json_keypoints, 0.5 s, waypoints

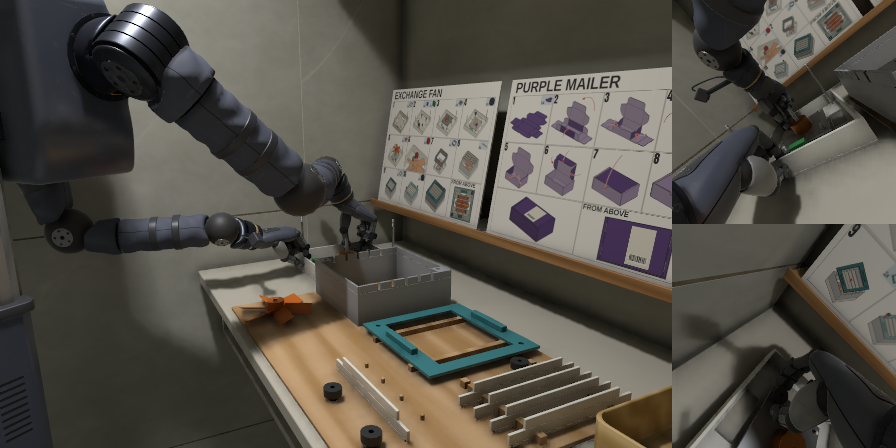R 660 -205 840, -8 3 -100, 91 -40 -8, 27, tips 14 26 125, 24 67 125, 6 68 126, -10 40 62, -21 40 55. L 522 -137 823, 47 -19 -86, -81 29 -50, 0, tips 13 -51 119, 16 -62 124, 7 -45 63, -10 -43 56, -22 -42 51. Base. Camera -427 -875 1189, 81 54 -22, 55 -83 -3
{"right": {"points": [669.8, -208.8, 959.5, 639.0, -195.6, 841.9, 681.8, -214.4, 838.0], "thumb": [13.9, 25.6, 124.7], "index": [24.2, 67.4, 125.1], "middle": [5.8, 67.8, 125.9], "ring": [-9.9, 39.7, 61.8], "little": [-21.2, 39.8, 55.2]}, "left": {"points": [466.2, -114.6, 926.8, 514.0, -134.3, 818.1, 530.3, -140.1, 828.1], "thumb": [12.8, -51.4, 119.1], "index": [15.7, -61.6, 124.3], "middle": [6.6, -44.9, 62.6], "ring": [-10.2, -43.2, 55.5], "little": [-22.2, -42.2, 50.9]}, "base": [0.0, 0.0, 0.000]}

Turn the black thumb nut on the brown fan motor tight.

{"right": {"points": [670.9, -201.0, 957.3, 641.1, -218.6, 839.9, 681.8, -193.4, 835.6], "thumb": [15.0, 25.2, 123.7], "index": [24.3, 67.4, 125.2], "middle": [5.8, 68.5, 125.9], "ring": [-9.9, 39.7, 63.8], "little": [-21.3, 38.8, 58.4]}, "left": {"points": [469.1, -114.9, 917.9, 515.4, -133.8, 808.3, 531.8, -139.6, 818.1], "thumb": [25.8, -80.0, 99.4], "index": [30.7, -8.2, 82.6], "middle": [6.5, -44.9, 62.6], "ring": [-10.4, -43.5, 55.3], "little": [-21.8, -42.3, 51.0]}}
